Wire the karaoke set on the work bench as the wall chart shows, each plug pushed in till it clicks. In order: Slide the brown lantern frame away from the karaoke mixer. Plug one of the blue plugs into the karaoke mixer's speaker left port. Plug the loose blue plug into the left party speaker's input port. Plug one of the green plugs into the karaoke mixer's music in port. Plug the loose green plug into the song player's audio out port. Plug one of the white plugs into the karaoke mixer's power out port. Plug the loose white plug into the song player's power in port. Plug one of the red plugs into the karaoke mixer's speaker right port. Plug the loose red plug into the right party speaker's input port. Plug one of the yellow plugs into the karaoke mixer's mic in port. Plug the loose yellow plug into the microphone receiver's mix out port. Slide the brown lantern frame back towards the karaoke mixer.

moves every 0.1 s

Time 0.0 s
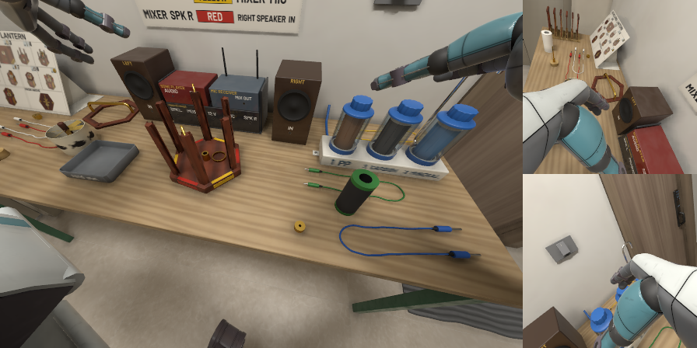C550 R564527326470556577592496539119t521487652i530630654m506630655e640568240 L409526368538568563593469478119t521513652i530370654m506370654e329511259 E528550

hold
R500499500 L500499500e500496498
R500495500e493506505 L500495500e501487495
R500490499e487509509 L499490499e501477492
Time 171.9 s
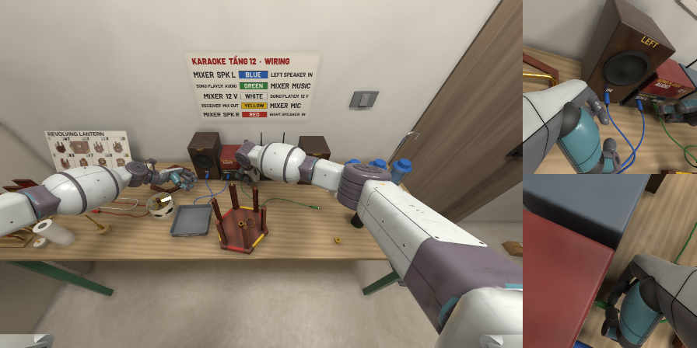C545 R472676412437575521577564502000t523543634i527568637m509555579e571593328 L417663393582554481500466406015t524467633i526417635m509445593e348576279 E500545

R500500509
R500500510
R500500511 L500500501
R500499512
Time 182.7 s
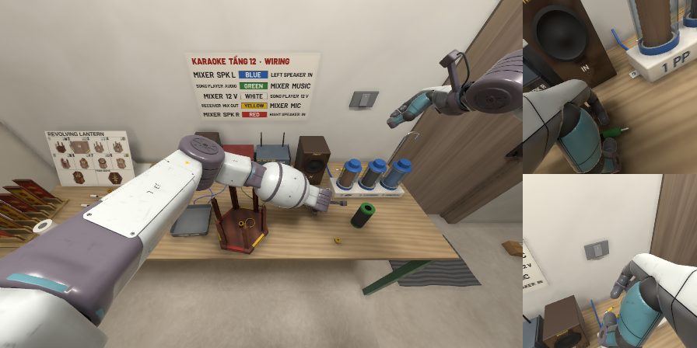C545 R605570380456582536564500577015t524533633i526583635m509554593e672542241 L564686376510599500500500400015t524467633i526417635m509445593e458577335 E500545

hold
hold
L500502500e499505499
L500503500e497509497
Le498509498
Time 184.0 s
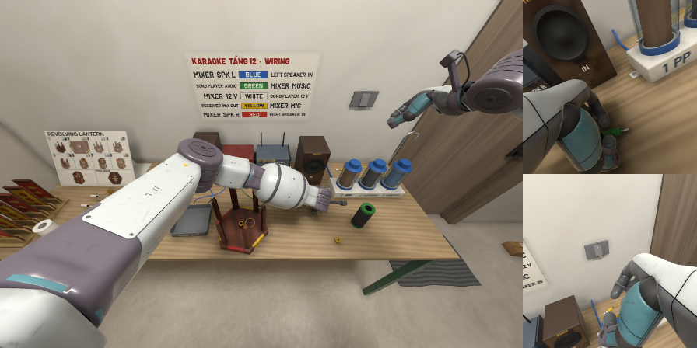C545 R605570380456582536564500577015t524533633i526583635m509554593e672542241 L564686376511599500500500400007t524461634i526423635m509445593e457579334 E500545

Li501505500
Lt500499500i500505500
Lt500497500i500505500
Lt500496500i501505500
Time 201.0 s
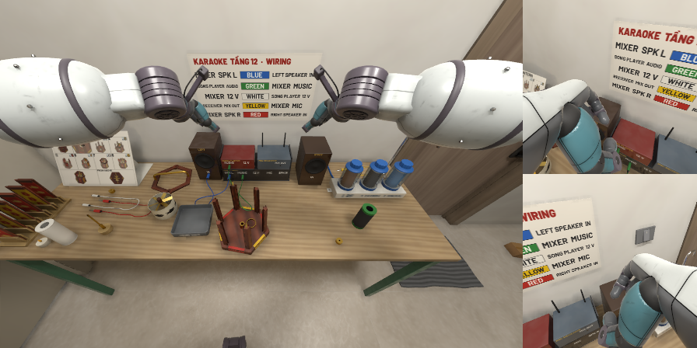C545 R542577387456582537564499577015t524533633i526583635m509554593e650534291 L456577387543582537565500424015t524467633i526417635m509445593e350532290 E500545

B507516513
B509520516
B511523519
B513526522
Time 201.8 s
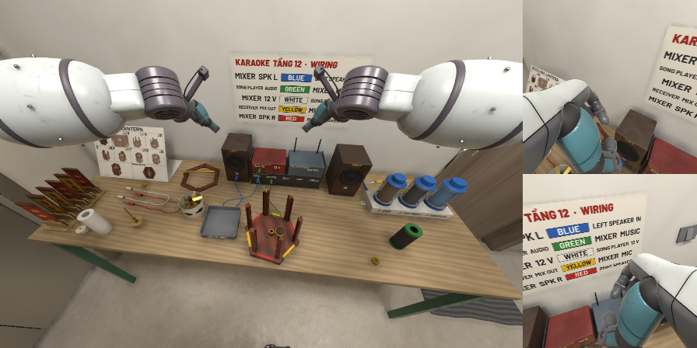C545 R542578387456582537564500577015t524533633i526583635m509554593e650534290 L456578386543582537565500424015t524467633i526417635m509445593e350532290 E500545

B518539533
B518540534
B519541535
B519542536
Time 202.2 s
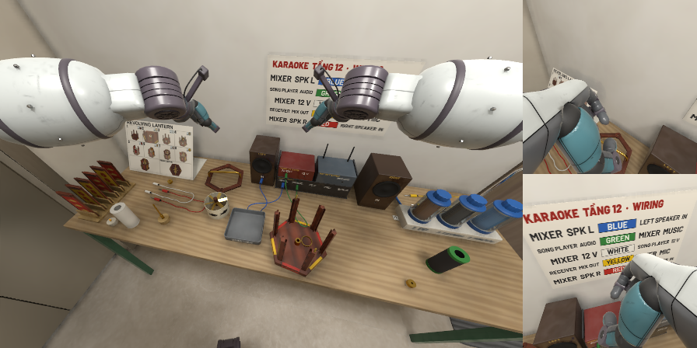C545 R542577387456582537564500577015t524533633i526583635m509554593e650534291 L457578386544582537565500424015t524467633i526417635m509445593e350532289 E500545

B520543536
B520543536
L499500500 B520542536
B519541535
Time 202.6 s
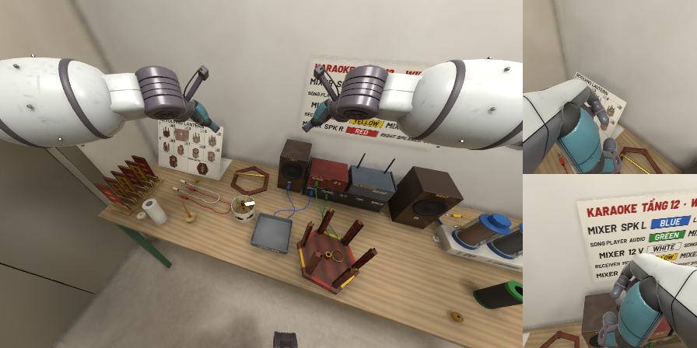C545 R542577387456582537564500577015t524533633i526583635m509554593e651534290 L457578386544582537565500424015t524467633i526417635m509445593e351532289 E500545

B518540534
B517538533
B517536531
B516534529
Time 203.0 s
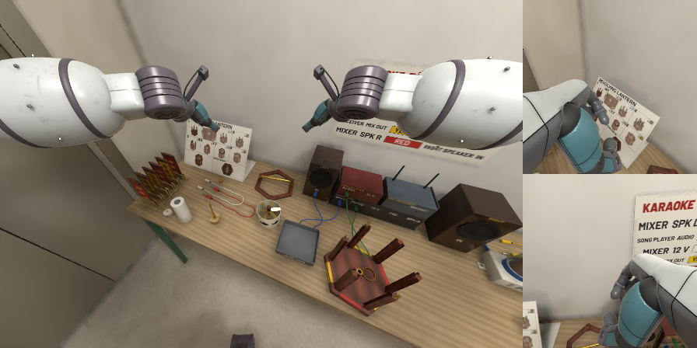C545 R542577387456582537564499577015t524533633i526583635m509554593e651534291 L457578386544582537565500424015t524467633i526417635m509445593e351532289 E500545

B515532526
B513528524
B512525521
B510521519
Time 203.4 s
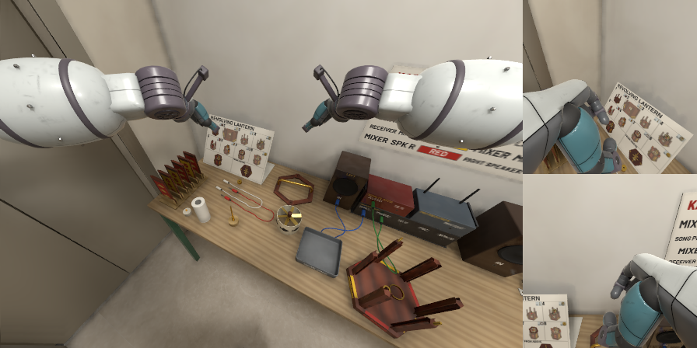C545 R543578387456582537564499577015t524533633i526583635m509554593e651534290 L457578386544582537565499424015t524467633i526417635m509445593e351532289 E500545

B509518516
B507514512
B505510509
B503506505
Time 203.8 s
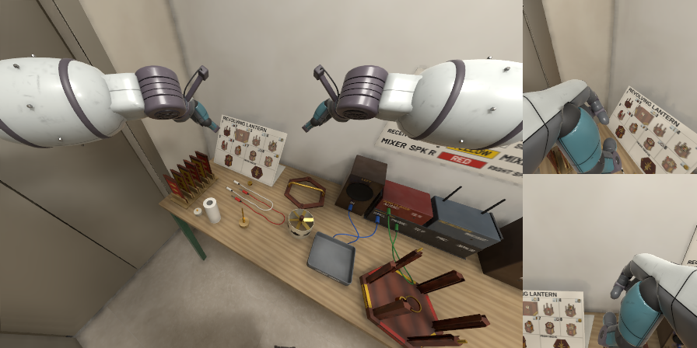C545 R543577387456582537564499577015t524533633i526583635m509554593e651534290 L457578386544582537565499424015t524467633i526417635m509445593e351532289 E500545

hold
hold
hold
hold
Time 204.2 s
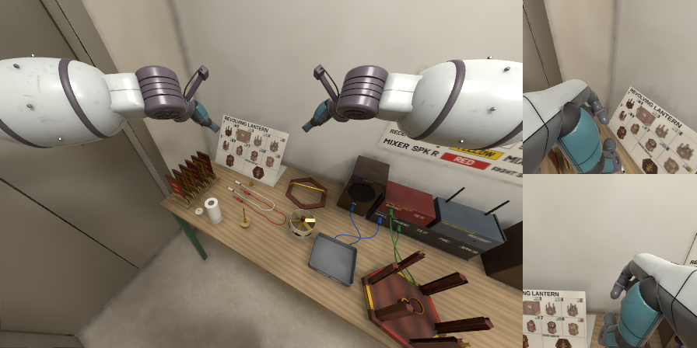C545 R542577387456582537564499577015t524533633i526583635m509554593e650534291 L457577387544582537565500424015t524467633i526417635m509445593e350532290 E500545

hold
hold
R492509501499500499500 L489498498
R484519502498500497500 L477494494
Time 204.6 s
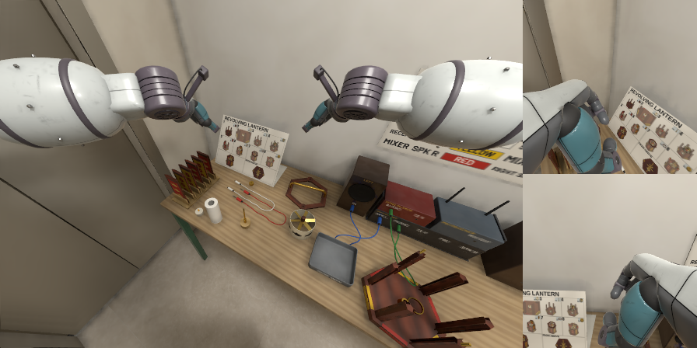C545 R542578387456582537564499577015t524533633i526583635m509554593e650534291 L456577386544582537565500424015t524467633i526417635m509445593e350532289 E500545

R474531502496499496500 L462490490
R466537503496499495500e471506534 L452489488e474502456
R462542504496499494500e466507538 L448488487e474502451
R462543504495499493500e462510539 L451488488e477503452
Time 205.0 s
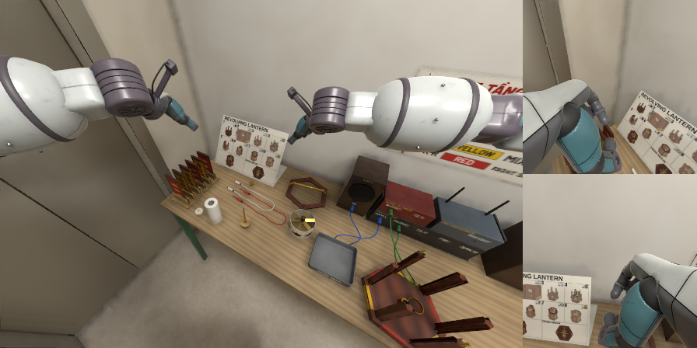C545 R530593388461587532563500578015t524533633i526583635m509554593e639537304 L438573382543582537565500424015t524467633i526417635m509445593e340533273 E500545

R463544504495500493500e460513538 L461491490
R464543505495500494500e459514535 L473493494
R464544505495499494500e457515533 L486497497500500500500
R464544505495499494500e456517531
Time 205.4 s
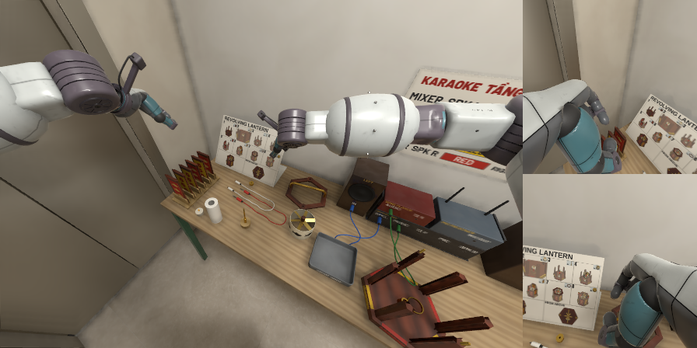C545 R515611390469592525562500578015t524533633i526583635m509554593e623543319 L426570379544582537565500424015t524467633i526417635m509445593e335534261 E500545

R463544504496499494500e455518529
R462543504496499494500e453519526
R463543504495499494500e452519523
R463543504495500494500e450520521
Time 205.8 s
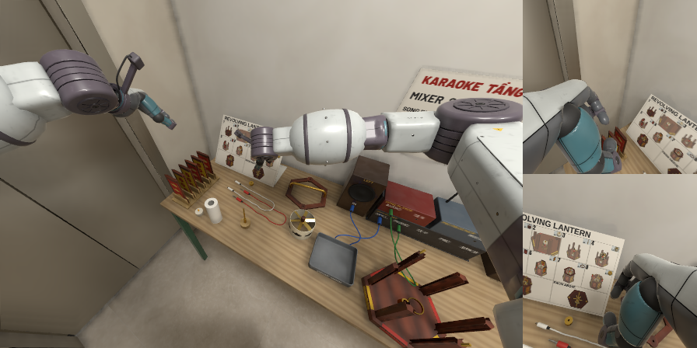C545 R501628391477596518561500579015t524533633i526583635m509554593e604550329 L426570379544582537565500424015t524467633i526417635m509445593e335534260 E500545

R463544504496500494500e450522519
R462544504496499494500e449523516
R463544504496499494500e449523513
R464543505496499494500e449524509
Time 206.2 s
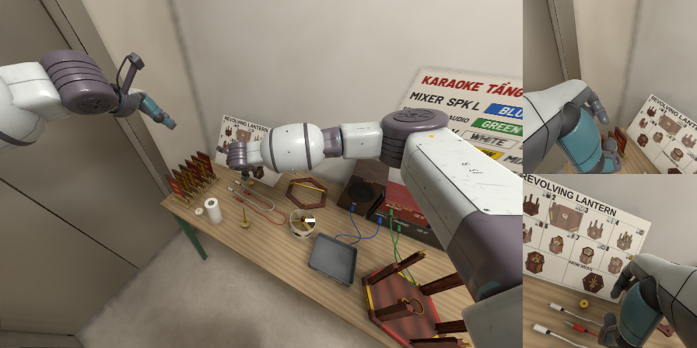C545 R486646392485598511561500580015t524533633i526583635m509554593e584559335 L426570379544582537565500424015t524467633i526417635m509445593e335534260 E500545

R466544505496499495500e451525506
R469544507497499496500e455525503
R474544508e460526500
R478542510500500499500e466526498
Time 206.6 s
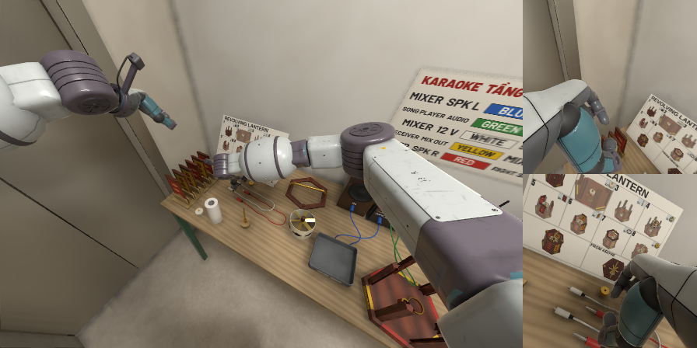C545 R473665395491599506560500580015t524533633i526583635m509554593e565569337 L426570379544582537565500424015t524467633i526417635m509445593e335535261 E500545

R484534509e474521497
R489526507500500500500
R495513505
hold
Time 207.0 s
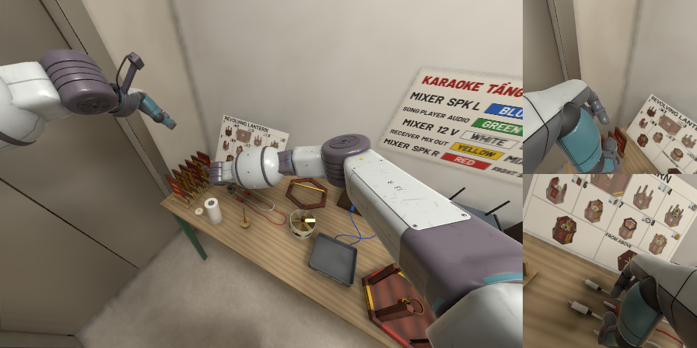C545 R468675397492600505560500580015t524533633i526583635m509554593e556576336 L426570379544582537565500424015t524467633i526417635m509445593e335534260 E500545

hold
hold
hold
hold
hold
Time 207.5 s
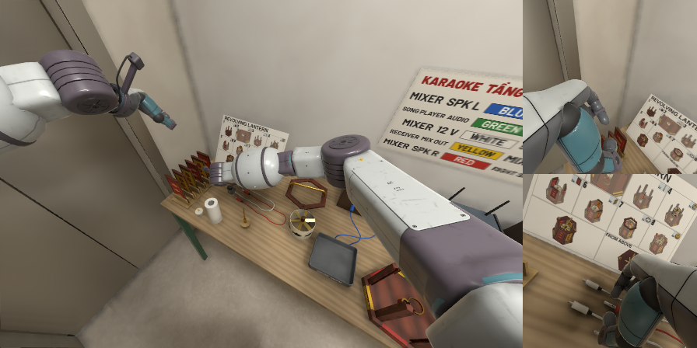C545 R468675397492599506560500580015t524533633i526583635m509554593e557576336 L426570379544582537565500424015t524467633i526417635m509445593e335535260 E500545

R501500500
hold
hold
hold
R491505504500499500500
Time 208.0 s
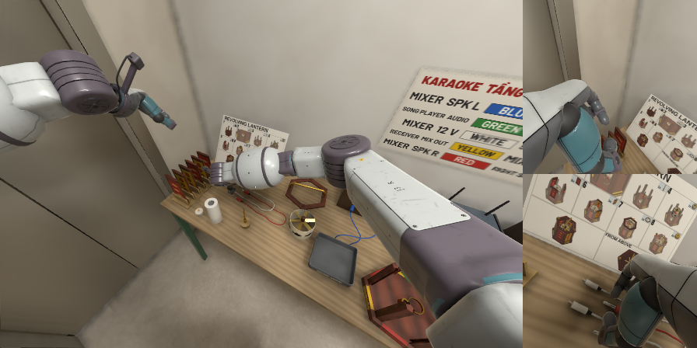C545 R468675397492599506560500580015t524533633i526583635m509554593e557576336 L426570379544582537565500424015t524467633i526417635m509445593e335535260 E500545

R482511509
R476518511500499500500
R479521511501499500500
R486521507e479511495
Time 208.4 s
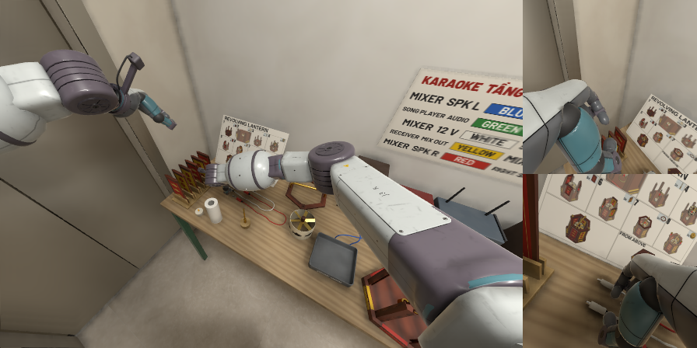C545 R461682401492599505559501581015t524533633i526583635m509554593e547581334 L426570379544582537565500424015t524467633i526417635m509445593e335535260 E500545

R495517503
R500510501
hold
hold
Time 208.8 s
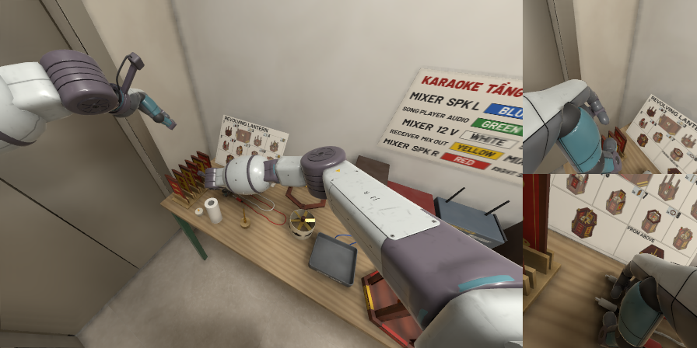C545 R459686402491599506558500581015t524533633i526583635m509554593e544584333 L426570379544582537565500424015t524467633i526417635m509445593e335535260 E500545

hold
hold
R500502500
R500503500
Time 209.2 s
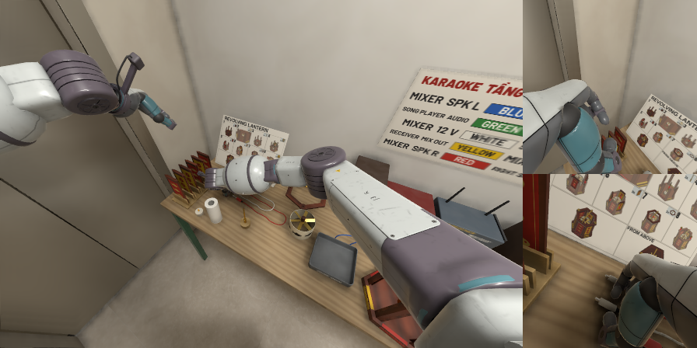C545 R459686402491599507558500581014t524534633i526582635m509554593e544584333 L426570379544582537565500424015t524467633i526417635m509445593e335535260 E500545

hold
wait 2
R500501501t500502500i500497500
R500500501t500503500i500496500
Rt500503500i500496500
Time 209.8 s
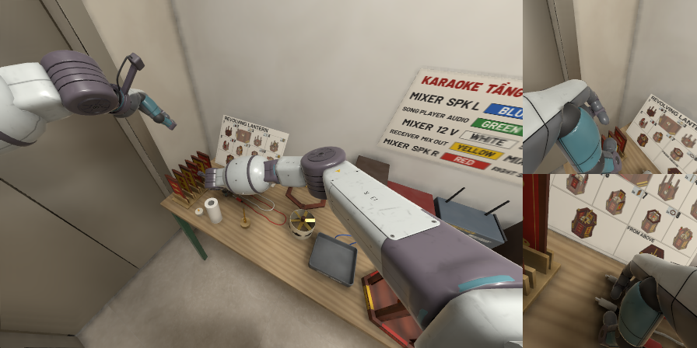C545 R459686402491599506558500581012t524535633i526580635m509554593e544584333 L426570379544582537565500424015t524467633i526417635m509445593e335535260 E500545

Rt500503500i500496500
Ri500496500
Rt500502500i500496500
Rt500503500i500496500
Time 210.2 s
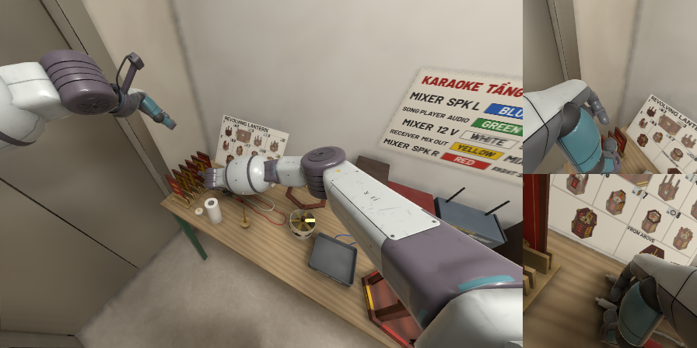C545 R459686402491599506558500581006t524538633i527576635m509554593e544584333 L426570379544582537565500424015t524467633i526417635m509445593e335535260 E500545

Rt500503500i500496500
Rt500504500i500496500
Rt500504500i500496500
Rt500504500i501496500
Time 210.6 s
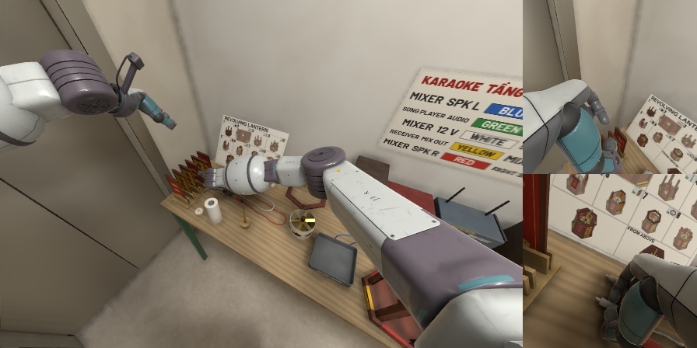C545 R459686402491599506558500581000t524542633i527571635m509554593e544584333 L426570379544582537565500424015t524467633i526417635m509445593e335535260 E500545

Rt500501499i500498499
Rt501507496i501493496m500500497
R501494500t502512494i502488493m500499496 L494500500
R500482500t502514493i503487492 L483500500
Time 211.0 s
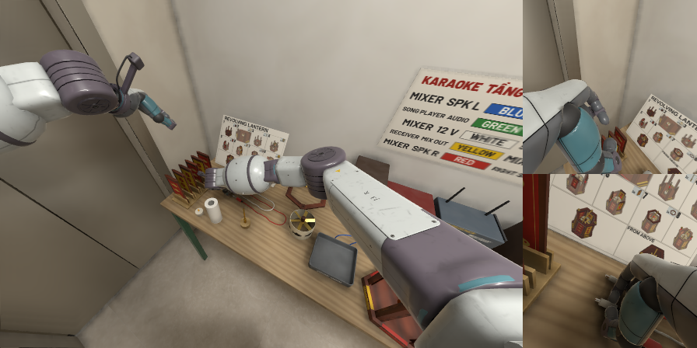C545 R459686402491599506558500581000t524544632i527569634m509554590e544584333 L426570379544582537565500424015t524467633i526417635m509445593e335535260 E500545

R500468500t502515494i503486493m500500496e508480507 L468499500
R498459497m500500496e509475508 L455500499
R497451496m500500496e511471509 L448500499
R496446494t503514493m500500496e511470508 L446501499
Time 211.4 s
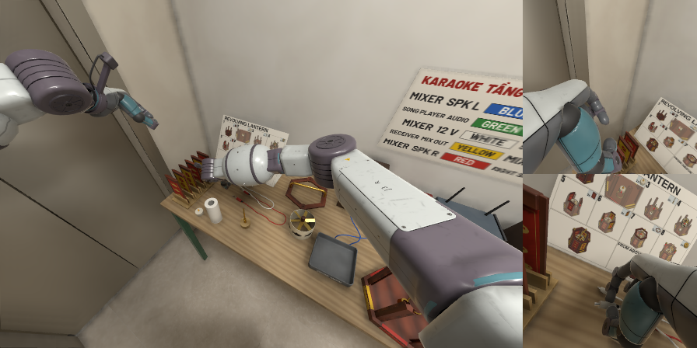C545 R459670402491599507558499581000t523545633i533568635m509553586e548575336 L410570379544582537565500424015t524467633i526417635m509445593e331537249 E500545

R497442495e512468508 L453500500
R499440497500500501500t505514493i497487492m500500496e514467507 L464499500
R503441498501501503500e518468506 L479500500
R505441500503501505500m500501497e522469504 L491500500
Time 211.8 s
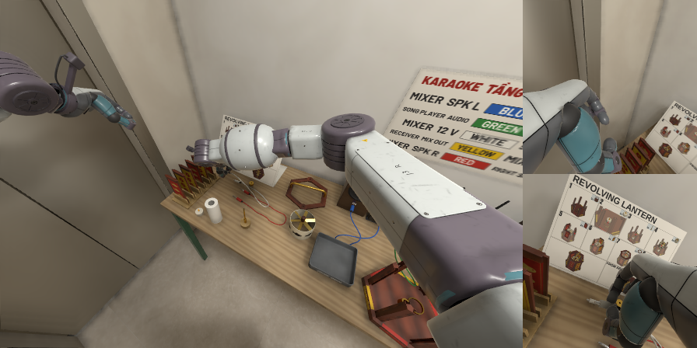C545 R458647400489599508559500581000t523545633i528569635m509554581e555562339 L394570378544582537565500424015t524467633i526417635m509445593e330540239 E500545

R508441502504501506500e525470502
R509442503504501506500e526472501
R510442504505501507500m500501499e526473500
R510442505505501507500e526474499
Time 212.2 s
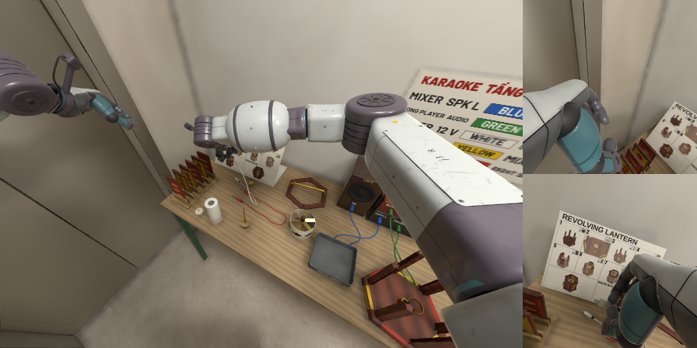C545 R461623401481597515560499580000t524545633i527569636m509555579e565550340 L394570379544582537565500424015t524467633i526417635m509445593e329540239 E500545

R509441505505501507500e525475498
R509442505505502507500e523476497
R510443505505502507500e522477496
R510442505505501507500e522476495
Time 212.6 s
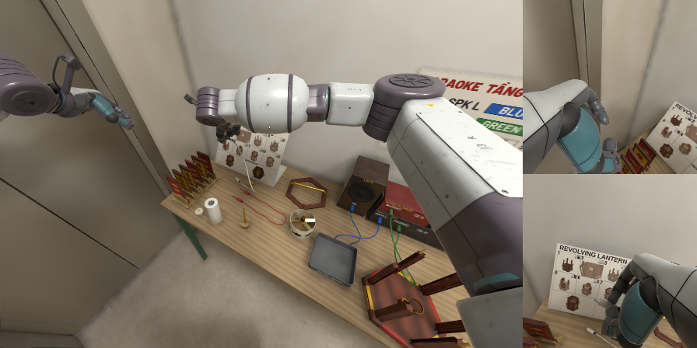C545 R465600403472593523562499579000t524545633i527569636m509555579e574540339 L394570378544582537565500424015t524467633i526417635m509445593e329540239 E500545

R509442504505501507500e521477494
R509444504506501508500e520479494
R509443504506501507500e518478494
R510443505505501507500e517479494
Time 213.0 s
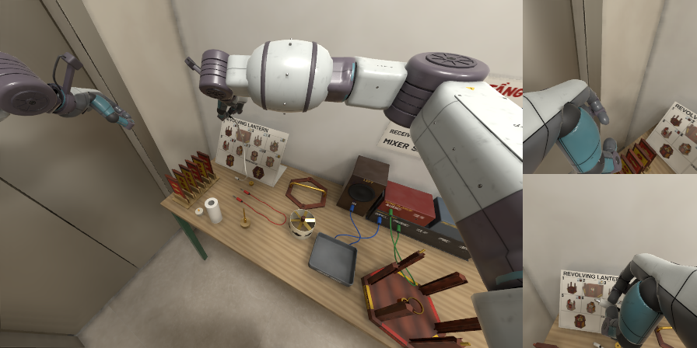C545 R468576406463587531563499578000t524545633i527569636m509555579e582531337 L394570379544582537565500424015t524467633i526417635m509445593e329540239 E500545

R508443504504501506500e513479494
R507444504504501505500e510478494
R504447502503501504500e505477495
R502449501e501477495
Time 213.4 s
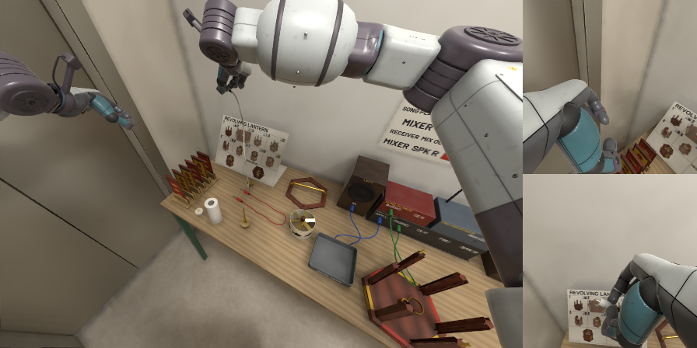C545 R471553407457583536564500577000t524545633i527569636m509555579e587522334 L394570378544582537565500424015t524467633i526417635m509445593e329540239 E500545

R504450500501500501500e501477495
R508449498501500501500e505477493
R518454496502500502500e515481491
R528455492503500503500e526485487
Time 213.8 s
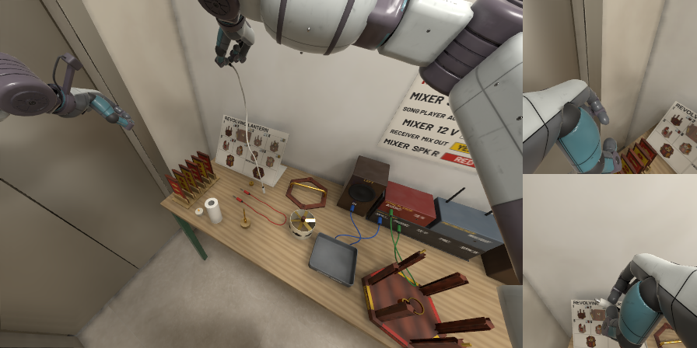C545 R474533406455581537564500577000t524545633i527569636m509555579e589514331 L394570378544582537565500424015t524467633i526417635m509445593e330540239 E500545

R538460489503500504500e537489483
R545465486504500505500e544494480
R548467486504500505500e547497477
R549467486504500505500e546499476
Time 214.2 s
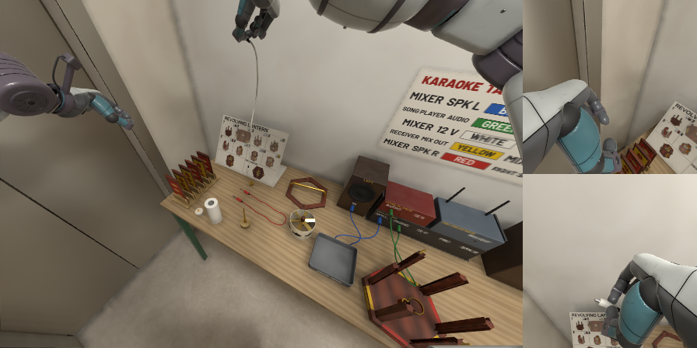C545 R491518402450576542564500577000t524545633i527569636m509555579e605510324 L394570378544582537565500424015t524467633i526417635m509445593e329540239 E500545

R548467486504500505500e544500474
R547470486504500505500e543502473
R547467486504499505500e540501472
R548468486503499505500e539502471
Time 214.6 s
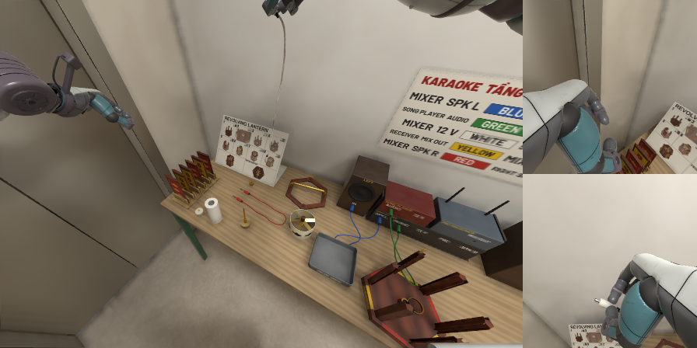C545 R510505396445569546564499577000t524545633i527569636m509555579e623511313 L394570379544582537565500424015t524467633i526417635m509445593e329540239 E500545

R548469486503500505500e537504471
R547467486504500505500e535503469
R547468486504500505500e533504469
R546469487504500505500e530505470
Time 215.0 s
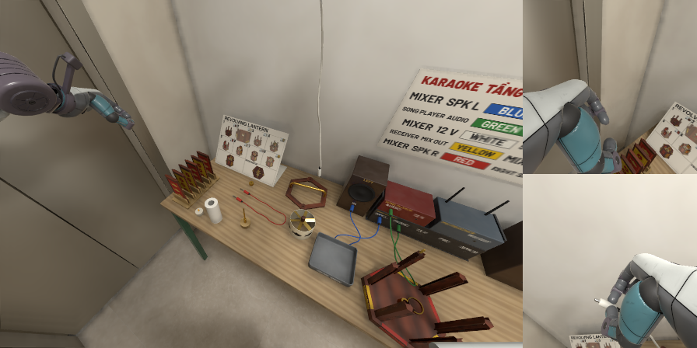C545 R529491391440563550564500577000t524545633i527569636m509555579e637512301 L394570379544582537565500424015t524467633i526417635m509445593e329540239 E500545

R540474488503500504500e525505474
R531478491503500503500e518503479
R519488495502500502500e511502487
hold
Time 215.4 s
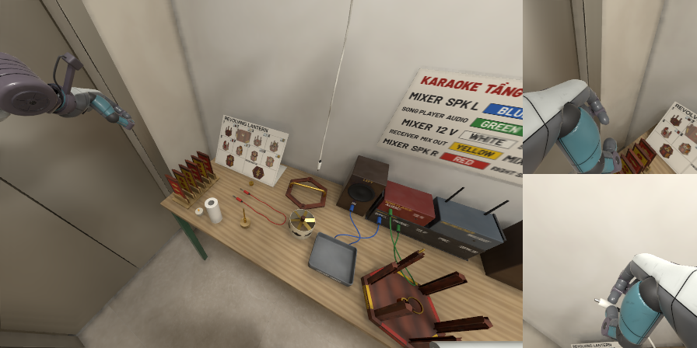C545 R542482387437558552564500577000t524545633i527569636m509555579e645514292 L394570379544582537565500424015t524467633i526417635m509445593e329540239 E500545

R500499501
R498499501
hold
Rt504514494i503486491
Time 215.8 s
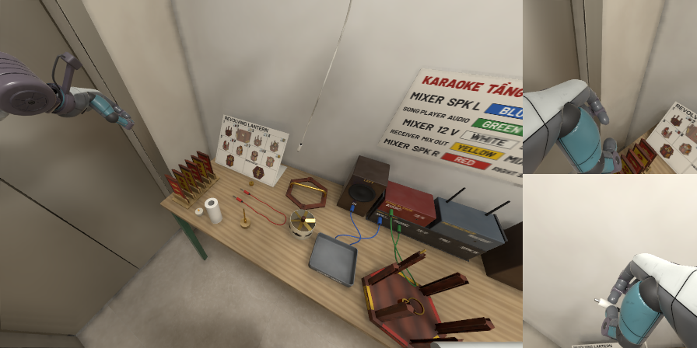C545 R542482387437558552564500577000t524545633i527569636m509555579e646514292 L394570378544582537565500424015t524467633i526417635m509445593e329540239 E500545

hold
R501500499 L501499499
L501500500
L501500500
